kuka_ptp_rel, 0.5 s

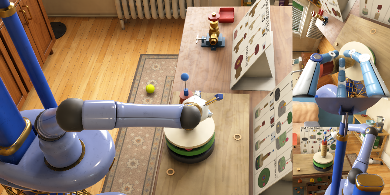R joints -146 -44 -122 90 16 59 85, 516 215 255, -9 76 -65, 13 -64 -76, 15, tips 0 -16 147, 13 8 147, -11 9 147. Torso joints 528. Base. Camera 796 -711 1311, -32 62 -71, 93 33 -13

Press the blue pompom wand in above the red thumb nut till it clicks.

PTP_REL {A1 0.06, A2 0.05, A3 0.10, A4 0.13, A5 0.00, A6 -0.08, A7 0.03}
GRIP(19.2)
SET_middle({middle_x -2.3, middle_y -1.5, middle_z -0.4})
